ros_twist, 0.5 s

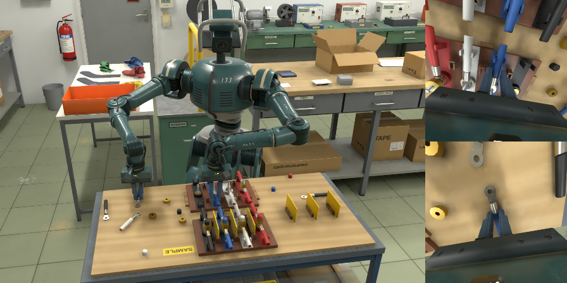R 546 -139 26, 0 0 -100, 45 -89 0, 13. L 468 151 56, 0 -2 -100, 52 -86 1, 18. Base. Camera 1666 626 903, -83 -34 -44, -38 93 0

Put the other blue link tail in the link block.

right_twist: {linear: {x: -0.019, y: 0.029, z: 0.039}, angular: {x: 0.00, y: 0.00, z: 0.02}}
right_gripper: {position: 0.008}
left_twist: {linear: {x: 0.000, y: 0.008, z: 0.036}, angular: {x: 0.00, y: 0.00, z: 0.04}}
left_gripper: {position: 0.021}
cmd_vel: {linear: {x: 0.000, y: 0.000}, angular: {z: 0.000}}
